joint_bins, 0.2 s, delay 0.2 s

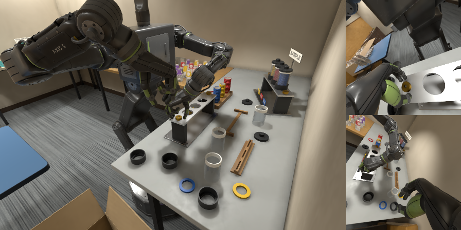R joints 130 81 -110 97 124 -82 -43, 403 -371 363, 0 0 -100, 46 89 0, 18, tips 15 30 124, 24 63 125, 6 63 125, -10 40 66, -21 39 60. L joints 78 -4 -90 81 114 -80 -80, 292 -135 149, 1 0 -100, 95 33 1, 40, tips 16 -19 124, 24 -74 126, 6 -74 125, -10 -40 66, -21 -39 59. Torso joints 464. Base. Camera 683 -686 573, -52 67 -53, 81 58 -6

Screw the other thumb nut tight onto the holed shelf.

128 128 128 128 128 128 128 47 128 128 128 128 128 128 128 128 128 128 128 128 128 128 128 128 128 128 128 128 128 128 89 127 124 128 128 133 128 128 133 128 128 128 128 128 128 128 128 128 128 128
